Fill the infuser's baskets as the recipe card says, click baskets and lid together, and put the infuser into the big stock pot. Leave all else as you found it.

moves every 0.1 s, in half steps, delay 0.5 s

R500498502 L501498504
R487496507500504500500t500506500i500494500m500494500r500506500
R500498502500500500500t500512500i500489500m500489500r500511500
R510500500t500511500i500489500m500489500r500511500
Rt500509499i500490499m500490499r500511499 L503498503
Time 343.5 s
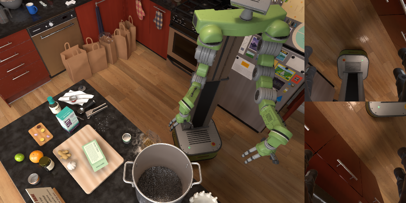C552 R559817438500600500599500517126t518426647i518574647m482574647r482426647e590775505 L655780369500600500401500483126t518574647i518426647m482426647r482574647e670737442

Rt500506500i500489500m500489500r500511500
Rt500505500i500489500m500489500r500511500
Rt500505500i500488500m500488500r500512500
Rt500507500i500489500m500489500r500511500
Rt500508500i500489500m500489500r500511500
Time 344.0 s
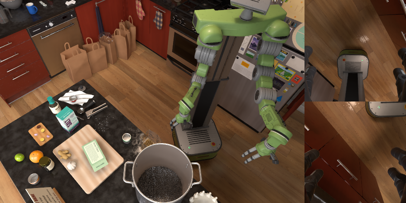C552 R559817438500600500599500517106t518439647i518561647m482561647r482439647e590775505 L655780369500600500401500483126t518574647i518426647m482426647r482574647e670737442

Rt500508500i500495500m500495500r500505500
Rt500509500i500495500m500495500r500505500
Rt500509500
Rt500502500i500490499m500490499r500510499
Rt500501500i500499500m500499500r500501500
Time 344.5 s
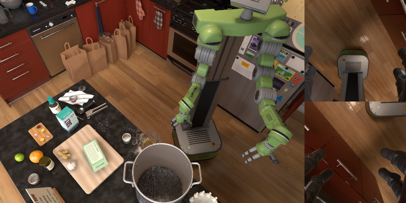C552 R559817438500600500599500517079t518449647i518544647m482544647r482456647e590775505 L655780369500600500401500483126t518574647i518426647m482426647r482574647e670737442

R498498484500504500500t500502500
R492498461500508500500
R477498440498514500500
R459496428498522500500
R441494455498528500500
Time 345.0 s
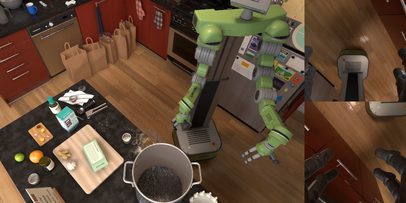C552 R559817438500600500599500517062t518458647i518535646m482535646r482465646e590775505 L655780369500600500401500483126t518574647i518426647m482426647r482574647e670737442

R428490500498532500500
R419488539498534500500
R416486560499532502500
R417486570500530502500
R417488570500530502500
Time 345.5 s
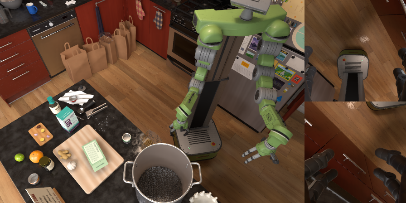C552 R551817423500600500600500501062t518461647i518539647m482539647r482462647e583774491 L655780369500600500401500483126t518574647i518426647m482426647r482574647e670737442

R416490566500530502500
R413490563500530502500
R408488552502532501500
R404490538502534501500
R405492517500536502500
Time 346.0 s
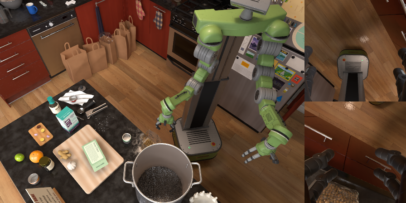C552 R527814437501600499596499471062t518461647i518539647m482539647r482462647e579772490 L655780369500600500401500483126t518574647i518426647m482426647r482574647e670737442

R406494495500536502500
R412496470501534504500
R422498451501532504500
R429498437500530502500
R433498430499528502500
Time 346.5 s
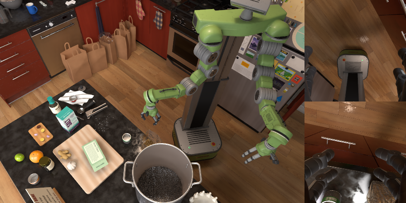C552 R502812448501600500582499443062t518461647i518539647m482539647r482462647e566769486 L655780369500600500401500483126t518574647i518426647m482426647r482574647e670737442

R437500429499526504500
R439500429499526504500
R447500437499524502500
R459500451499518502500
R476498471499510504500
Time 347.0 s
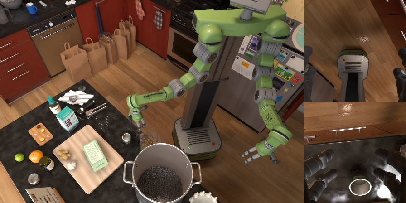C552 R480812434502600500562499422062t518461647i518539647m482539647r482462647e545761473 L655780369500600500401500483126t518574647i518426647m482426647r482574647e670738442

R493496489
hold
hold
R502496501498500500500
hold
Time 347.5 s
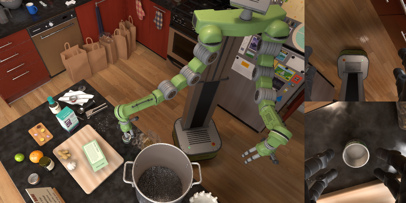C552 R467813419501600501547501412062t518461647i518539647m482539647r482462647e532749462 L655780369500600500401500483126t518574647i518426647m482426647r482574647e670738442

R501504504
R501520506
R501536506
R501544506
R501542504
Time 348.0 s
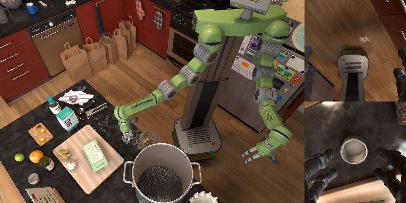C552 R468813419500600500547500412062t518461647i518539647m482539647r482462647e532750462 L655780369500600500401500483126t518574647i518426647m482426647r482574647e670738442

R503538503
R503530503
R503516503
hold
hold
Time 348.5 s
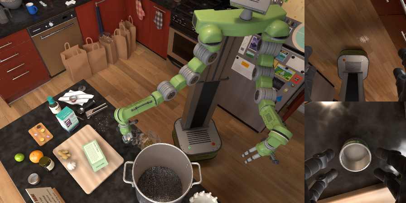C552 R467822419500600500547500412062t518461647i518539647m482539647r482462647e531752462 L655780369500600500401500483126t518574647i518426647m482426647r482574647e670738442

Rt500504500i500496500m500496500r500504500
Rt500510500i500490500m500490500r500510500
Rt500512500i500488500m500488500r500512500
Rt500502499i500497499m500497499r500503499
Rt500509498i500486497m500486497r500514497
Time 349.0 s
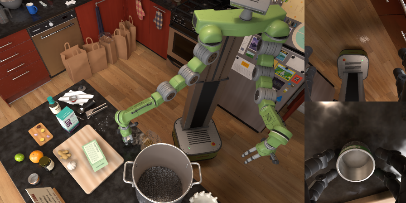C552 R467827420500600500547500412062t518461647i518539647m482539647r482462647e531753462 L655780369500600500401500483126t518574647i518426647m482426647r482574647e670738442

Rt500520493i500472490m500472490r500528490
Rt500529489i500460483m500461483r500539483
Ri500462483
hold
Rt499526490m500464484
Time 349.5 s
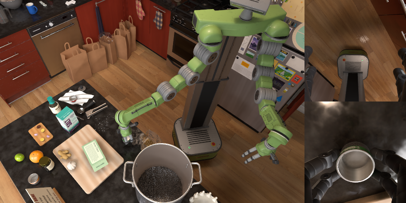C552 R467827420500600500547500412045t518469646i518530646m482530646r482471646e531753462 L655780369500600500401500483126t518574647i518426647m482426647r482574647e670738442

hold
hold
hold
hold
R505494503
R505492505
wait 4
Re498508499 Le499496496
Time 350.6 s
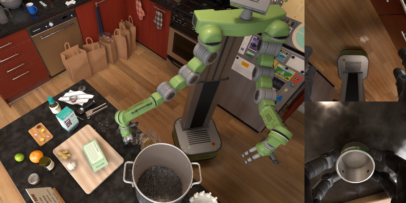C552 R467827420500600500547500412040t519472645i518528646m482527646r482473646e532754462 L655780369500600500401500483126t518574647i518426647m482426647r482574647e670738442

hold
hold
R503476503
R505456505
R524446523498502500500
R548452546
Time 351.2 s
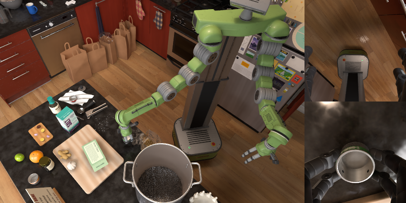C552 R467827420500600500547500412040t519472645i518528646m482527646r482473646e532755462 L655780369500600500401500483126t518574647i518426647m482426647r482574647e670737442

R567466564500502498500
R576480572501504498500
R579490577
R579492575501502498500
R584494566501504498500
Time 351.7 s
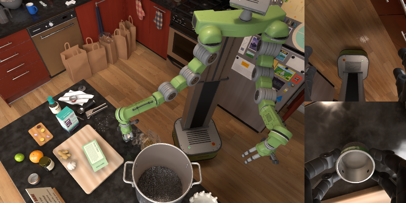C552 R470818423499600499546500411040t519472645i518528646m482527646r482473646e538758467 L655780369500600500401500483126t518574647i518426647m482426647r482574647e670737442

R593494557
R601494541501504498500
R606494521501504498500
R605494499501504496500
R604496478501504496500
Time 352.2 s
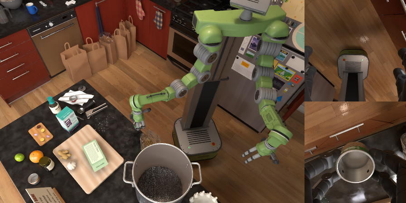C552 R490813441499600499544500410040t519472645i518528646m482527646r482473646e559767482 L655780369500600500401500483126t518574647i518426647m482426647r482574647e670737442

R599498461501504498500
R595500450501504498500
R591500444
R500498502500500500500
R464498528
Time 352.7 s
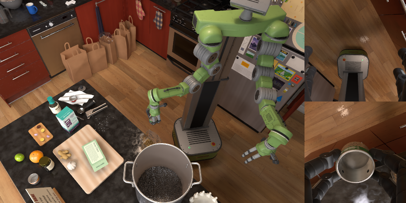C552 R517811447499600499540500408040t519472645i518528646m482527646r482473646e580767493 L655780369500600500401500483126t518574647i518426647m482426647r482574647e670737442

hold
hold
hold
R503498497
R505498480
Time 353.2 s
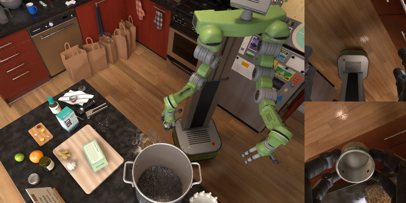C552 R530811440498600500538501408040t519472645i518528646m482527646r482473646e583766495 L655780369500600500401500483126t518574647i518426647m482426647r482574647e670737442

R508498457
R514500433500502500500
R524500416
R545500417498502500500
R565498428498504499500
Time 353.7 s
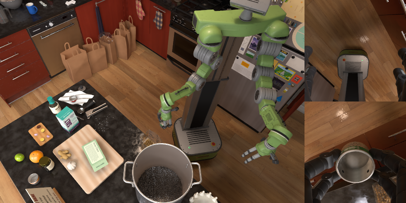C552 R530811440499600500539501408040t519472645i518528646m482527646r482473646e583766494 L655780369500600500401500483126t518574647i518426647m482426647r482574647e670737442

R581496445i501462483m501464484r501537484
R590496457498502499500i501462483m501464484r501537484
R594498464i501462483m501464484r501537484e516500492
R595498466500502498500t499525491i501462483m501464484r501537484e516500490
R595498466500504498500i501462483m501464484r501537484e515498486
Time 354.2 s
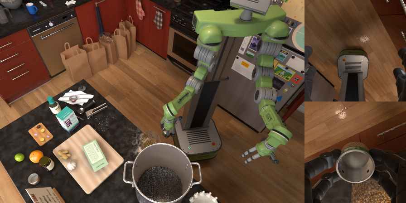C552 R538812420499600501537501407040t519472645i518528646m482527646r482473646e579764484 L654780369500600500401500483126t518574647i518426647m482426647r482574647e670737442

R591498467i501462483m501464484r501537484
R574500475i501462483m501464484r501537484
R553498483i501462483m501464484r501537484
R529498493i501462483m501464484r501537484
R510498500i501462483m501464484r501537484
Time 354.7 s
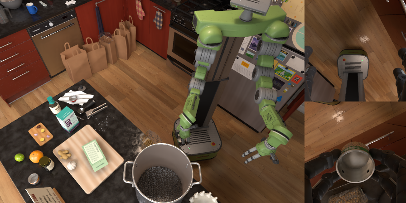C552 R562812408499600500535501406040t519472645i518528646m482527646r482473646e583762481 L655780369500600500401500483126t518574647i518426647m482426647r482574647e670737442

Ri501462483m501464484r501537484
Ri501462483m501464484r501537484
Ri501462483m502464484r501537484
Ri502462483m502464484r502537484
Ri502462483m502464484r502537484
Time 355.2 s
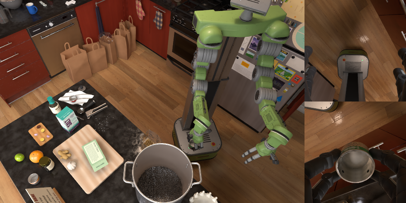C552 R577812403499600500534500406040t519472645i518528646m482527646r482473646e585762479 L655780369500600500401500483126t518574647i518426647m482426647r482574647e670737442

Ri502462483m502464484r502537484
R500498502i502462483m502464484r502537484
Ri502462483m502464484r502537484
Ri502462483m502464484r502537484
Ri502462483m502464484r502537484
Ri502462483m502464484r502537484
Ri502462483m502464484r502537484 B497500502
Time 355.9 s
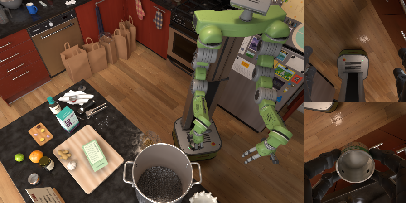C552 R576812403500600500534500406040t519472645i518528646m482527646r482473646e585762479 L655780369500600500401500483126t518574647i518426647m482426647r482574647e670737442

Ri502462483m502464484r502537484 B493500505
Ri502462483m502464484r502537484 B489500508
Ri502462483m502464484r502537484 B486500510
Ri502462483m502464484r502537484 B483500512
Ri502462483m502464484r502537484 B479499514
Ri502462483m502464484r502537484 B475499517
Ri502462483m502464484r502537484 B472499519
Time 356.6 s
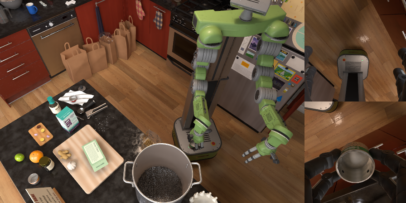C552 R577812404500600500535500406040t519472645i518528646m482527646r482473646e585762481 L656780371500600500402500482126t518574647i518426647m482426647r482574647e670737446

Ri502462483m502464484r502537484 B470500521
Ri502462483m502464484r502537484 B466499524
Ri502462483m502464484r502537484 B463499526
Ri502462483m502464484r502537484 B460499528
Ri502462483m502464484r502537484 B457499530
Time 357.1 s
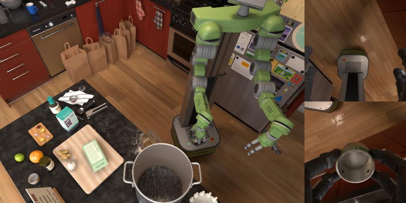C552 R582812413500600500541500409040t519472645i518528646m482527646r482473646e585762490 L663780385500600500403500476126t518574647i518426647m482426647r482574647e672737460

R501498504i502462483m502464484r502537484 B453498532
Ri502462483m502464484r502537484 B451498534
Ri502462483m502464484r502537484 B449498536
Ri502462483m502464484r502537484 B446498537
Ri502462483m502464484r502537484 B443498539
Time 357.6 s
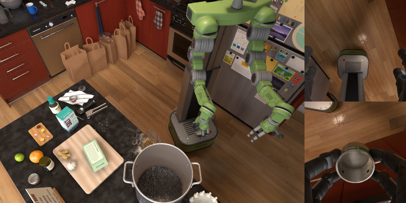C552 R589812429500600500550500413040t519472645i518528646m482527646r482473646e585762506 L673780409500600500406500466126t518574647i518426647m482426647r482574647e674737484

Ri502462483m502464484r502537483 B441497541
Ri502462483m502464484r502537483 B439497543
Ri502462483m502464484r502537484 B437497544
Ri502462483m502464484r502537484 B435497545
Ri502462483m502464484r502537484 B433497547
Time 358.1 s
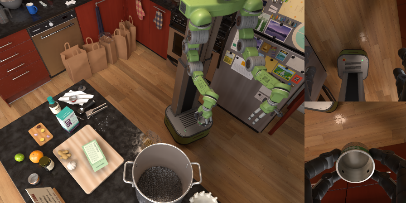C552 R596812452500600500561500421040t519472645i518528646m482527646r482473646e581762527 L681780443500600500411500454126t518574647i518426647m482426647r482574647e673737518

Ri502462483m502464484r502537484 B431497548
Ri502462483m502464484r502537484 B429496549
Ri502462483m502464484r502537484 B428496550
Ri502462483m502464484r502537484 B427496551
Ri502462483m502464484r502537484 B426496552
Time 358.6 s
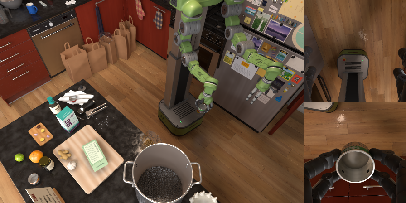C552 R600812480500600500573500432040t519472645i518528646m482527646r482473646e573762552 L686780486500600500420500440126t518574647i518426647m482426647r482574647e665737558

Ri502462483m502464484r502537484 B425496552
Ri502462483m502464484r502537484 B425496552
Ri502462483m502464484r502537484 B424496552
Ri502462483m502464484r502537484 B424496553
Ri502462483m502464484r502537484 B424496554
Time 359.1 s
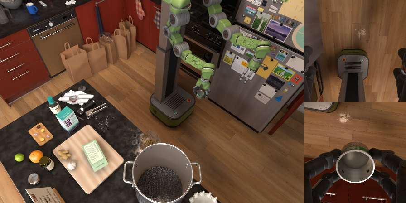C552 R599812513500600500585500447040t519472645i518528646m482527646r482473646e558762578 L682780535500600500433500426126t518574647i518426647m482426647r482574647e648737602

Ri502462483m502464484r502537484 B423496554
Ri502462483m502464484r502537484 B423496553
Ri502462483m502464484r502537483 B423496553
Ri502462483m502464484r502537483 B424496553
Ri502462483m503464484r502537484 B425496553
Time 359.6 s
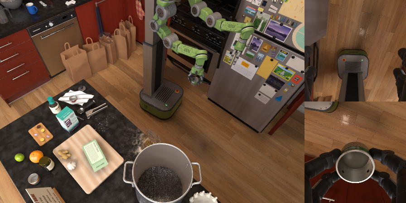C552 R592812546500600500594500465040t519472645i518528646m482527646r482473646e539762602 L668780584500600500449500414126t518574647i518426647m482426647r482574647e621737643

Ri502462483m503464484r503537484 B425496552
Ri503462483m503464484r503537484 B426496551
Ri503462483m503464484r503537483 B427496551
Ri503462483m503464484r503537483 B429496550
Ri503462483m503464484r503537484 B430496549
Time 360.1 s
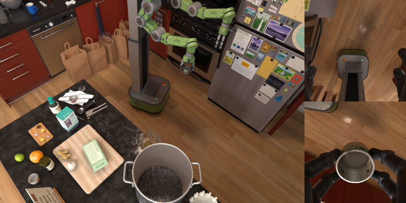C552 R577812578500600500599500485040t519472645i518528646m482527646r482473646e514762621 L644780631500600500468500405126t518574647i518426647m482426647r482574647e587737678

Ri503462483m503464484r503537484 B432497547
Ri503462483m503464484r503537484 B433497546
Ri503462483m503464484r503537483 B435497546
Ri503462483m503464484r503537483 B437497545
Ri503462483m503464484r503537484 B439497542
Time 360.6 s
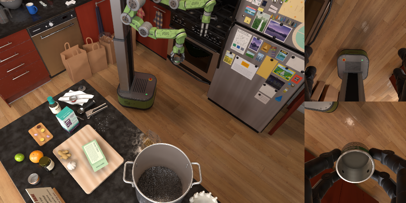C552 R558812604500600500600500504040t519472645i518528646m482527646r482473646e488762635 L614780669500600500486500401126t518574647i518426647m482426647r482574647e548737705

Ri503462483m503464484r503537484 B441497540
Ri503462482m503464484r503537483 B443498539
Ri503462482m503464484r503537483 B446498538
Ri503462483m503464484r503537483 B449498536
Ri503462483m503464484r503537483 B451498534
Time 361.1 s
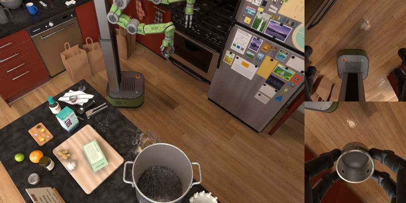C552 R537812624500600500598500521040t519472645i518528646m482527646r482473646e463762643 L581780697500600500503500400126t518574647i518426647m482426647r482574647e510737722

Ri503462483m503464484r503537483 B454499532
Ri503462483m503464484r503537483 B457499530
Ri503462483m503464484r503537483 B460499528
Ri503462483m503464484r503537483 B463499525
Ri503462483m503464484r503537483 B467499523
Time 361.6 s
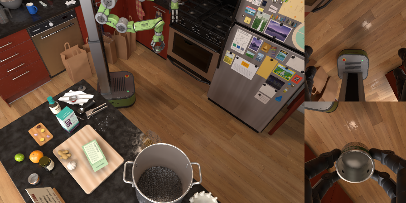C552 R517812638500600500594500534040t519472645i518528646m482527646r482473646e441762646 L550780716500600500517500401126t518574647i518426647m482426647r482574647e477737731

Ri503462483m503464484r503537483 B470499521
Ri503462483m503464484r503537483 B473499519
Ri503462483m503464484r503537483 B476499517
Ri503462483m503464484r503537483 B479499515
Ri503462483m503464484r503537483 B483500512
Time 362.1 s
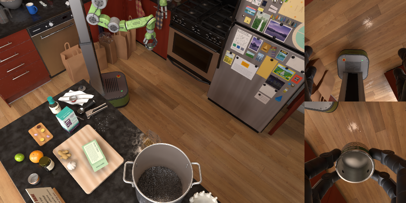C552 R501812646500600500590500544040t519472645i518528646m482527646r482473646e425762646 L526780727500600500527500404126t518574647i518426647m482426647r482574647e452737735

Ri503462483m503464484r503537483 B487500509
Ri503462483m503464484r503537483 B490500507
Ri503462483m503464484r503537483 B493500504
Ri503462483m503464484r503537483
Ri503462483m503464484r503537483
